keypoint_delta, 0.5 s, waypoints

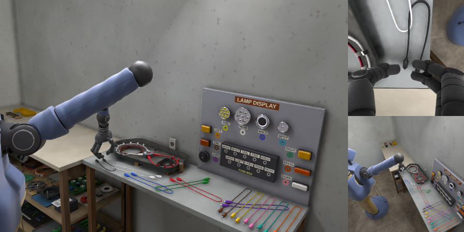R -397 786 1787, -3 99 17, -74 9 -67, 24, tips 0 -24 159, 15 22 160, -15 22 160. Base. Camera 832, 1 28 96, 100 -4 0

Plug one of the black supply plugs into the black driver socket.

R507538508478501507493501482t500499500i500501500m500501500 B500500500
